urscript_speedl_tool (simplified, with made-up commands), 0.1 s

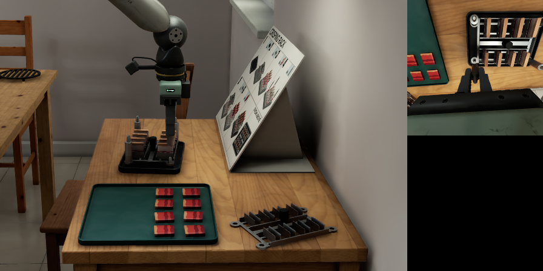R -68 458 1421, 0 100 0, -5 0 100, 15. Base. Camera 564, 1 31 95, 100 -2 0

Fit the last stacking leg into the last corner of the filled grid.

speedl(in_tool([0.002, -0.001, 0.081, 0.00, 0.00, 0.00]), a=5)
rq_move(255)
set_base([0.000, 0.000, 0.00])
